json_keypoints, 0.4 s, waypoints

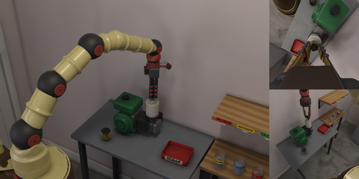R 781 -9 310, 0 0 -100, 65 76 0, 29. Camera -454 -1113 1483, 58 58 -57, 70 -71 -1
{"arm": {"points": [781.5, -9.4, 429.5, 765.3, -27.5, 309.5, 797.0, 9.3, 309.5]}}

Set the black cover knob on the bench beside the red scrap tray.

{"arm": {"points": [750.5, -39.7, 436.1, 736.1, -53.0, 316.2, 764.4, -26.4, 316.1]}}
